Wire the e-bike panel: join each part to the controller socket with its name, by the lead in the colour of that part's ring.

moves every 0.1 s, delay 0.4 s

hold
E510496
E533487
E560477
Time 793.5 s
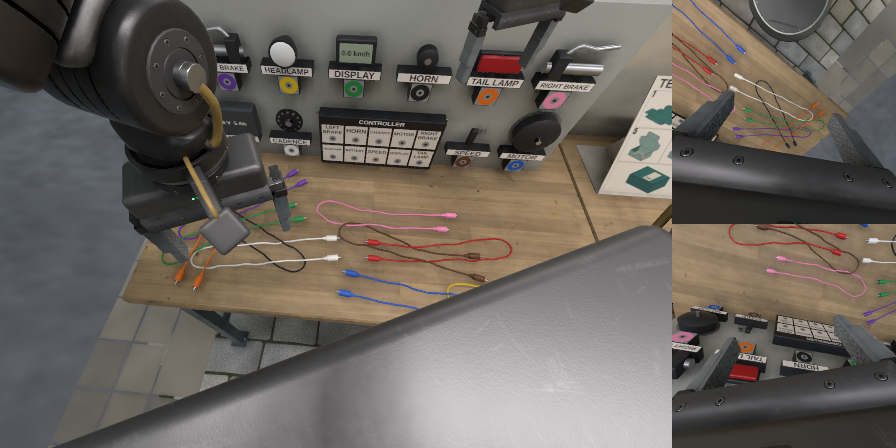C559 R562580365500600500406500466110e602495318 L468585290500600500406500466110e408498286 E480559

E575471
E568474
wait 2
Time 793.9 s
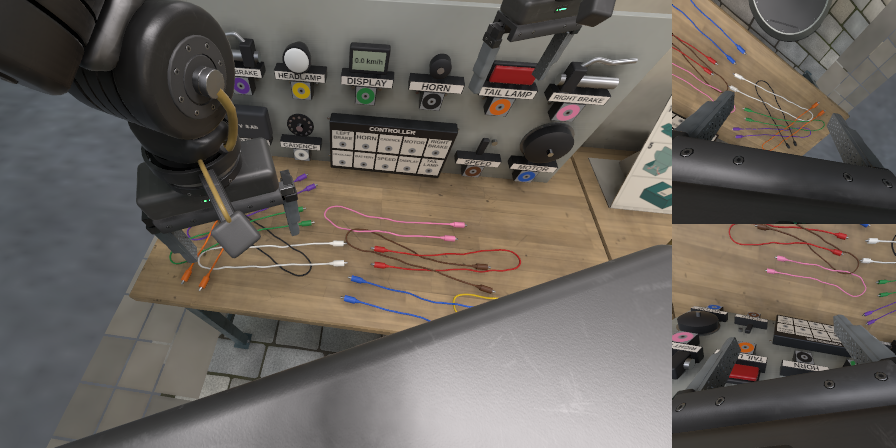C557 R571580360500600500404500473110e607496310 L472585291500600500404500473110e412499292 E484558

hold
hold
hold
hold
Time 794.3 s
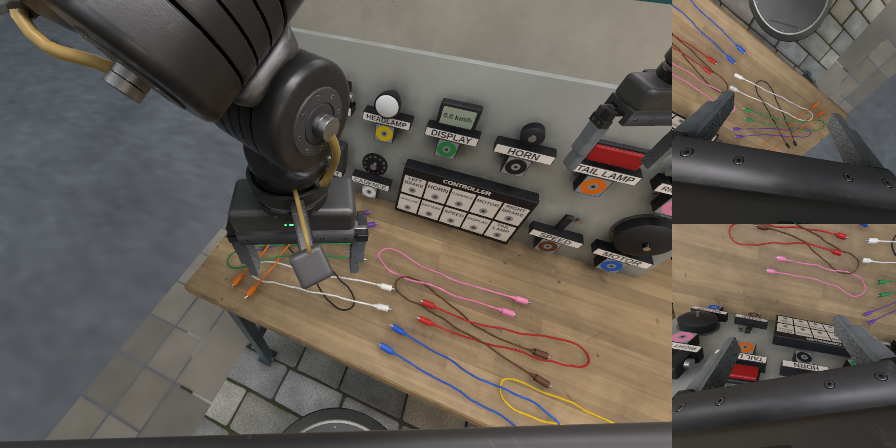C552 R602582335500600500400500499110e624498278 L489587295500600500400500499110e431501311 E499552

hold
R500498500 L500499500
R500493500e500493500 L500493500e500493500
R500485500e500485500 L500485500e500485500
R499477499e500478500 L500477500e499478499
R499472499e499476499 L499473499e498475498
R499473499e499475499 L499473499e499475498
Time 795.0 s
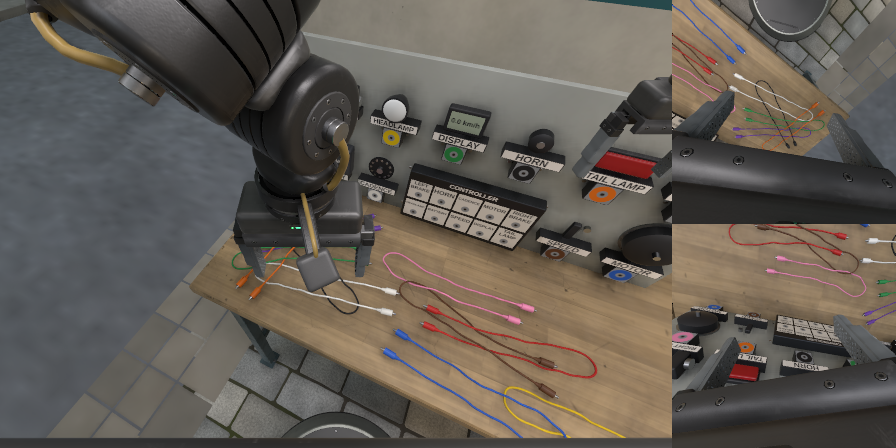C551 R604582334500600500400500500110e625498276 L490587295500600500400500500110e432501311 E500552

R500476500e499476500 L500476500e500476499
R501479500e500478500 L500478500e501478500
R501479501e500479500 L500479500e500479500
R500481500e501480500 L500480500e500480501
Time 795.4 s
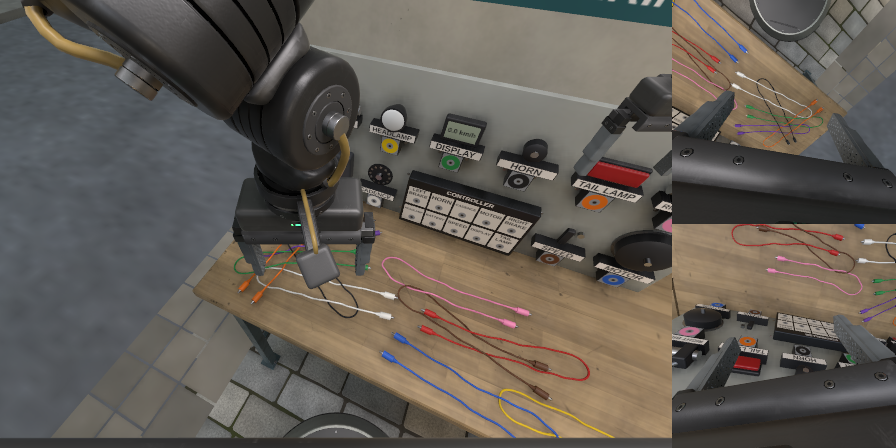C551 R604581334500600500400500500110e625497276 L490586295500600500400500500110e431500311 E500552

R499485500e502482502 L500485500e502483503
Re502490502 Le502490503
hold
hold
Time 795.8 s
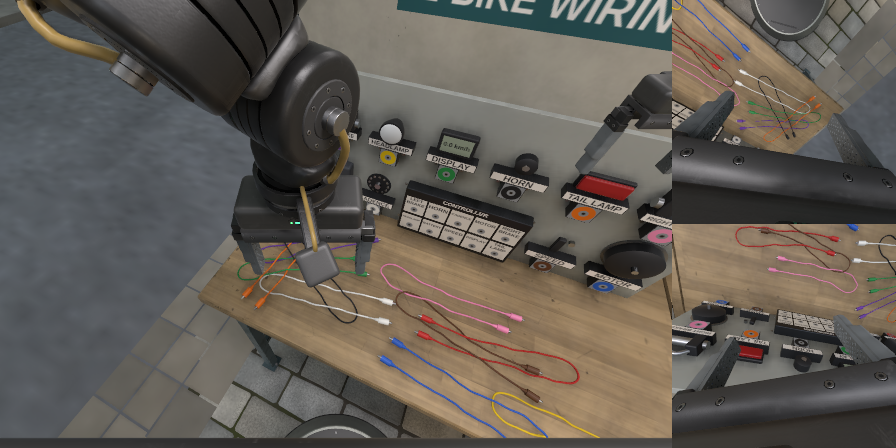C551 R604581334500600500400500500110e625497276 L490586295500600500400500500110e431500311 E500552

hold
hold
hold
R500499499 B500500495
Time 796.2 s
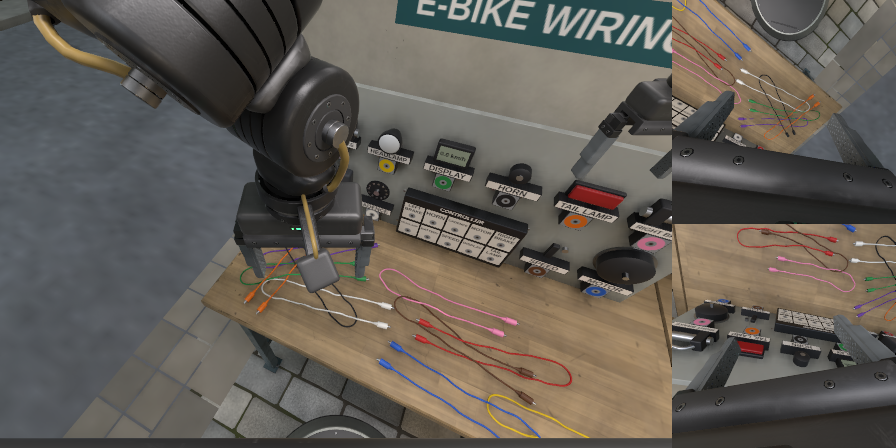C551 R604583334500600500400500500110e625498277 L490588295500600500400500500110e432501312 E500552

B500500484
B500500468
R502500499 L502499499 B500500452
R504500498 B500500440
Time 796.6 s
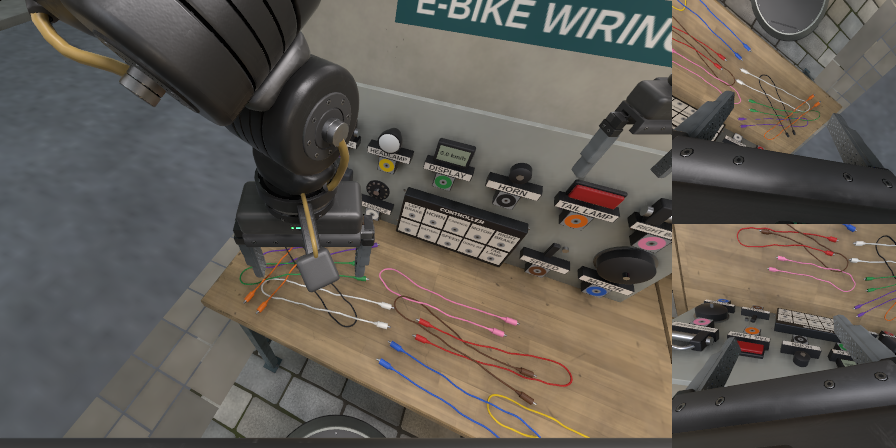C551 R604583334500600500400500500110e625498276 L490588295500600500400500500110e432501311 E500552

L503499499 B500500431
B500500429
L500500499 B500500429
R498499499 B500500434
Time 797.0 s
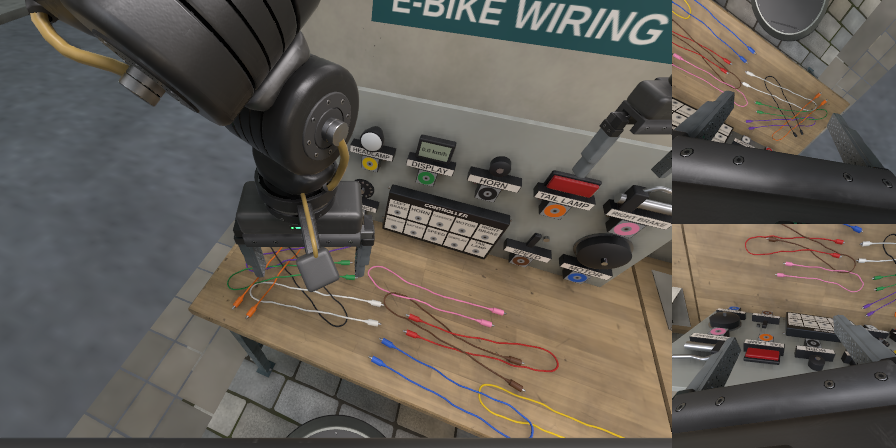C551 R604582334500600500400500500110e626498276 L490588295501600500400501500110e433501311 E500552

B500500442
B500500453
B500500467
R498500501 B500500484
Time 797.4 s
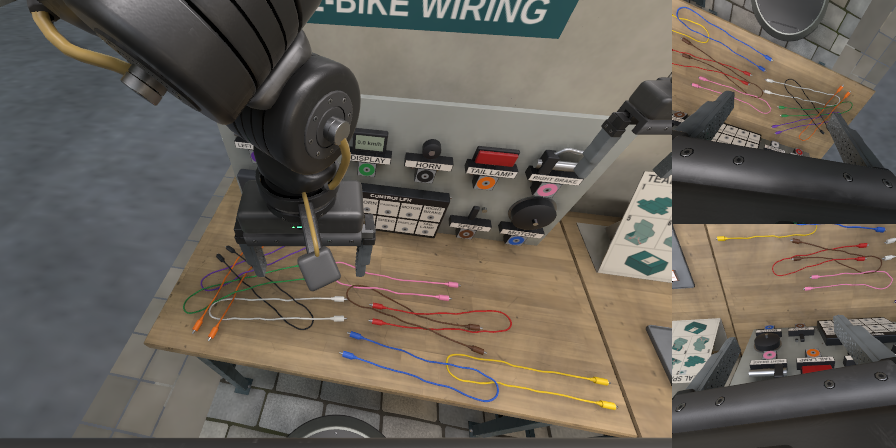C551 R604583333500600500400500500110e625498276 L490587295500600500400500500110e431501311 E500552

R496499502 L497500501 B506500496
R496499502 B519500501
B531500501
B533500501
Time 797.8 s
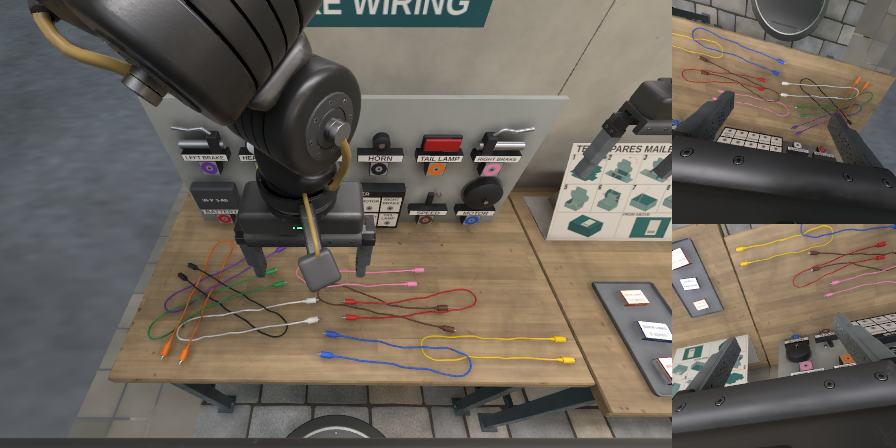C551 R604583333500600500400500500110e626498275 L490588295500600500400500500110e433501312 E500552

B524500501
hold
hold
hold
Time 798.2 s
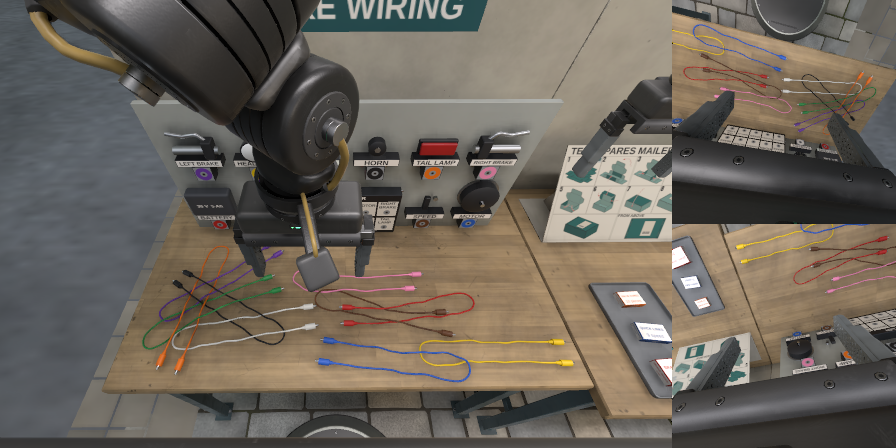C551 R604582334500600501400500500110e626498278 L490587296500600501400500500110e432501314 E500552

hold
hold
hold
hold
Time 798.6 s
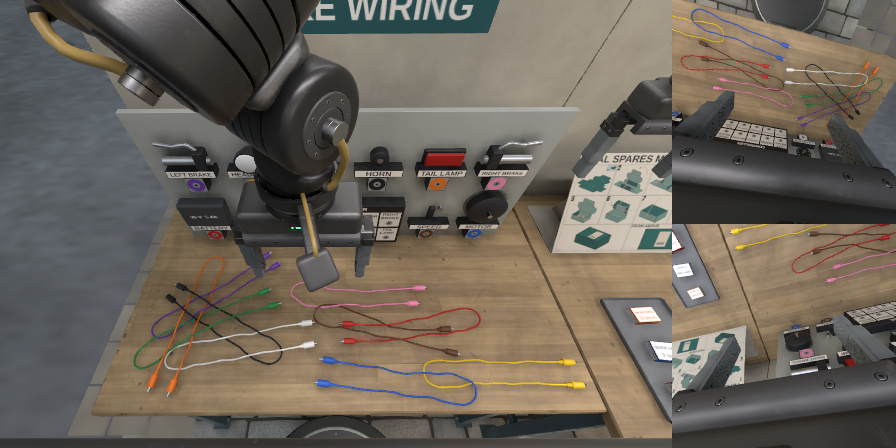C552 R604584332500600499400500500110e625498271 L490588293500600498400500500110e431501306 E500552

hold
hold
hold
L499498494
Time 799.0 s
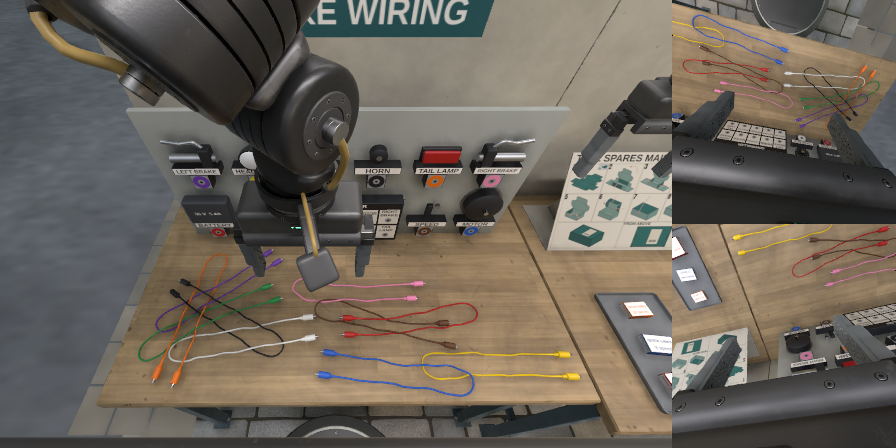C551 R604582334500600501400500500110e625498278 L490587295500600500400500500110e432501313 E500552

R500500499500499500460 L497502501500498500460
R503503502499497500460 L495507509499494499460
R509506498499490499460 L489515515498487498460
R518510488499479497460 L481525520497479496460
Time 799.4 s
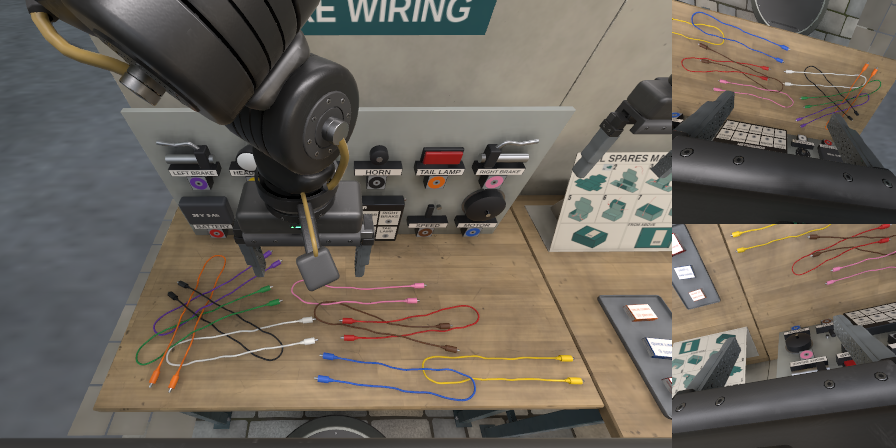C551 R604583334500600500400500500110e625498276 L490588295500600500400500500110e432501311 E500552

R525515478500468494460 L476535523497473495460
R529521471500462493464 L473543526497469494460
R530527469500459493500 L474548528497468494469
R530534469500459493500 L477550530497468493500
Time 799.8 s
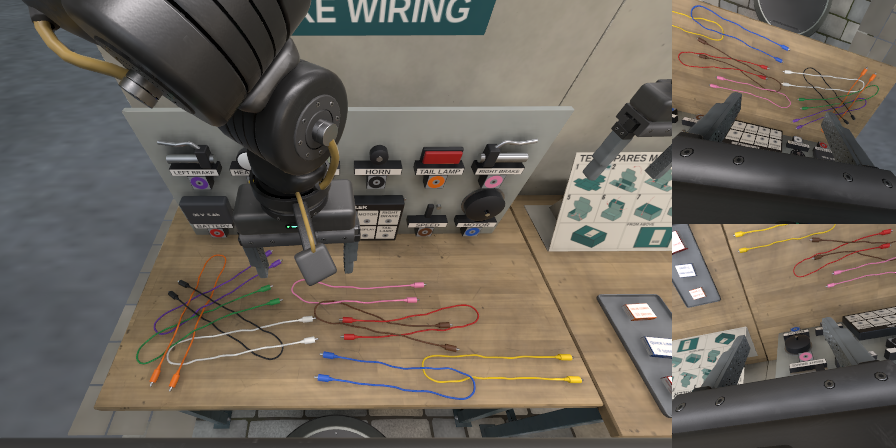C551 R605583333500600499400500494079e625498275 L488590297501600499400501491087e428504313 E500552

R528538470501459493500 L479552531497469493500e460550504
R524539471502459494500 L480553531497470493500
R519539472502460495500e533543468 L481552530497470493500
R514541473502460496500e532550467 L481553529497470492500
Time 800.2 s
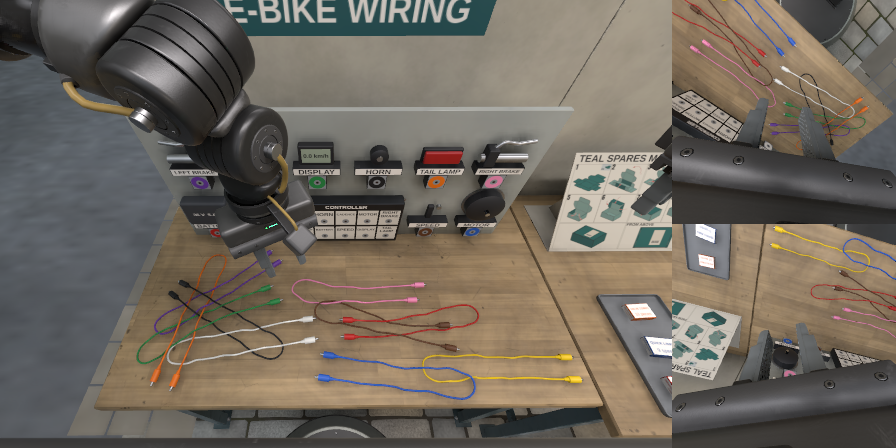C551 R617592323509600502415508448028e633501268 L478607308510599496413507452030e413521320 E500552

R510541476501462497500e525544469 L482553530497470491500
R507538479501465498500e519540469 L483553531497471491500
R504536483500468498500 L483553533497470490500
R501532486500471499500 L483552533497470489500
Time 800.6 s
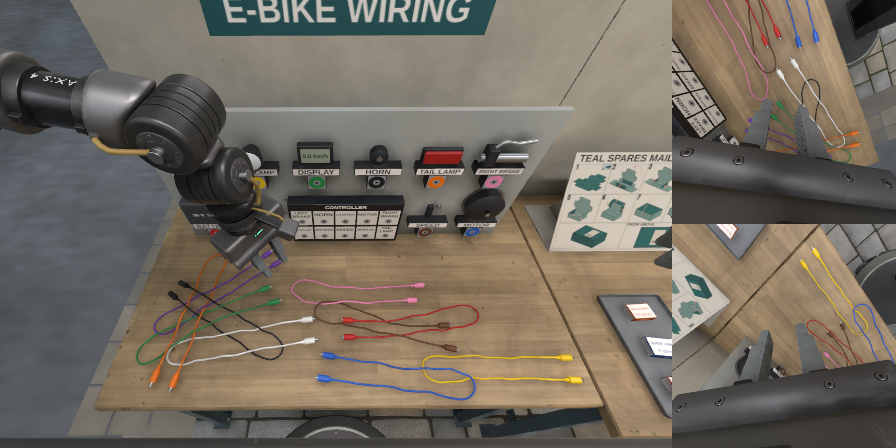C551 R626607311513599511458515411028e645515255 L469628320521598498441511420028e397542320 E500552

R501532487499471498500 L482552534497470488500
R499535487499468498500 L482550535498470488500
R497540486497465498500 L481549536499469487500
R495542488497463498500 L481548538500469487500
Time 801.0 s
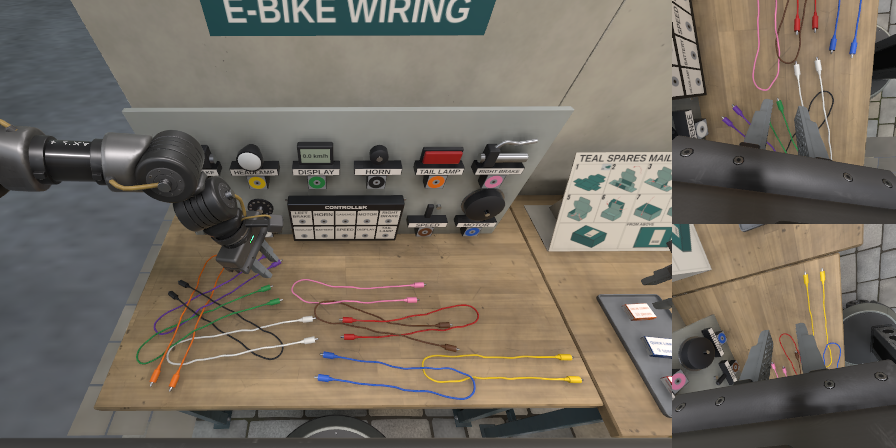C551 R629621303509598518501518402028e654533243 L463647330531595502475511404028e384562315 E500552

R494542491497461497500 L482545537501470487500
R491543493497460496500 L485540535503473489500
R489542497496459495500 L489533527503478492500
R487539501497458494500 L496521518502488495500
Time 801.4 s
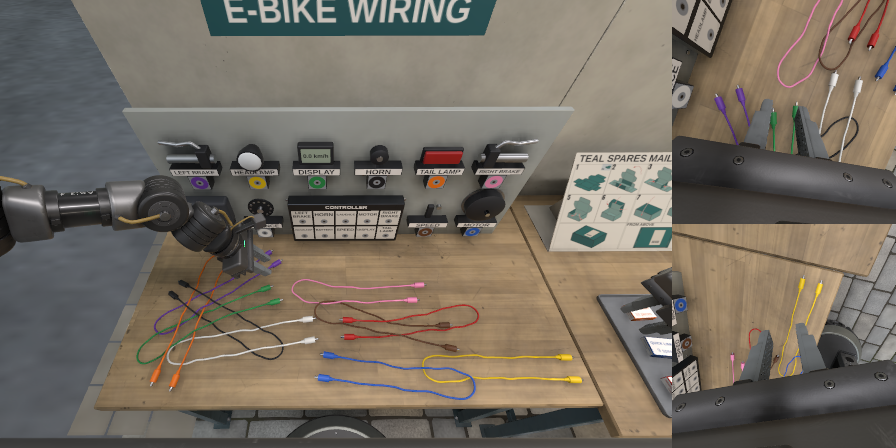C551 R629635298504598519542516411028e656540239 L456668344542590513518506402028e377581306 E500552

R487535504497459494500 L501512510
R488528506498463495500 L502504505501499499500
R491519507499471496500
R494510505500480497500
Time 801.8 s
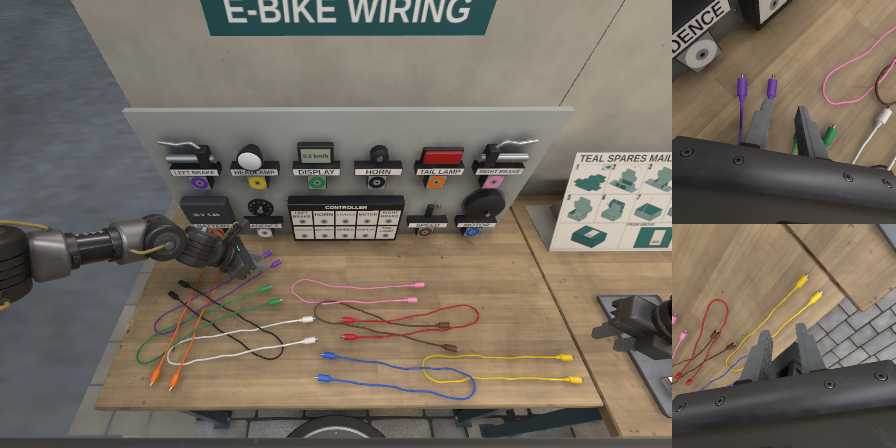C551 R626655295498599514587508451028e658557241 L448688358546582533557500418028e377595300 E500552

R496504503500488499500
hold
hold
hold
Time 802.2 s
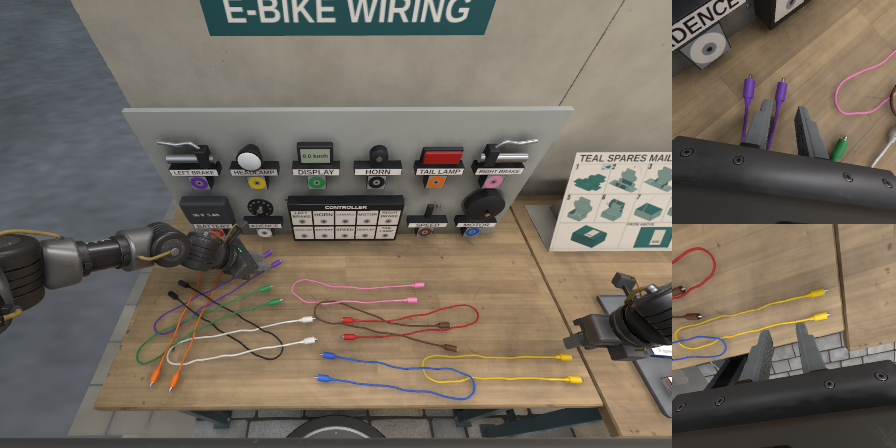C551 R621667297499599510600501500028e655577243 L447691360547581536561500421028e379598299 E500552

hold
L506510507
L511520513
L513524514
